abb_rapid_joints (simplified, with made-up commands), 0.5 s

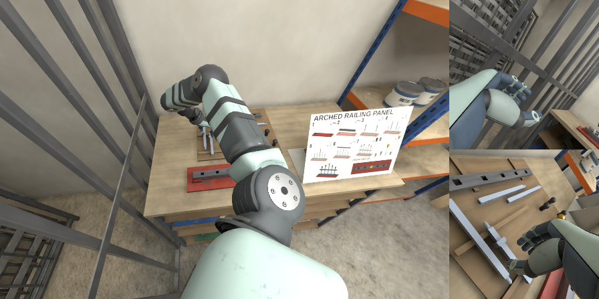R joints 113 43 18 69 71 -20 66, 412 -554 88, 12 3 -99, -73 -67 -11, 26, tips 12 20 105, 18 59 105, 3 59 106, -10 59 102. L joints 94 135 -15 103 -62 -75 -49, 51 266 118, 38 -92 2, -91 -38 -15, 29, tips 12 -19 104, 18 -60 106, 3 -60 105, -11 -60 102. Torso joints 810. Base. Head -64 52. Camera 85 -68 687, 27 -56 -78, -90 -44 0
T_ROB_R: MoveAbsJ [112.7,43.0,17.7,69.3,70.8,-20.2,65.7], v10, fine, tool0;
T_ROB_R: g_MoveTo 26.5;
T_ROB_R: Set_thumb [12.5,19.9,104.9];
T_ROB_R: Set_index [17.6,59.0,105.2];
T_ROB_R: Set_middle [3.4,59.1,105.8];
T_ROB_R: Set_ring [-10.4,59.3,102.3];
T_ROB_L: MoveAbsJ [94.0,134.9,-14.7,103.4,-62.0,-75.0,-49.0], v10, fine, tool0;
T_ROB_L: g_MoveTo 28.9;
T_ROB_L: Set_thumb [12.4,-18.6,104.5];
T_ROB_L: Set_index [17.8,-60.0,105.5];
T_ROB_L: Set_middle [3.0,-60.2,105.3];
T_ROB_L: Set_ring [-10.7,-60.1,102.3];
Set_torso [809.9];
Set_base [0.0,0.0,0.0];
Set_head [-64.2,51.5];

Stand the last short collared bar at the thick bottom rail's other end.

T_ROB_R: MoveAbsJ [108.3,37.0,10.4,63.9,70.6,-30.0,65.0], v60, fine, tool0;
T_ROB_R: g_MoveTo 26.8;
T_ROB_R: Set_thumb [12.5,19.8,104.9];
T_ROB_R: Set_index [17.6,59.2,105.3];
T_ROB_R: Set_middle [3.4,59.2,105.8];
T_ROB_R: Set_ring [-10.4,59.2,102.3];
T_ROB_L: MoveAbsJ [94.1,135.0,-14.8,103.3,-62.0,-75.1,-49.0], v10, fine, tool0;
T_ROB_L: g_MoveTo 28.3;
T_ROB_L: Set_thumb [12.3,-18.5,104.4];
T_ROB_L: Set_index [18.2,-59.3,105.2];
T_ROB_L: Set_middle [3.5,-60.0,105.3];
T_ROB_L: Set_ring [-10.7,-60.2,102.3];
Set_base [-0.2,-0.1,0.0];
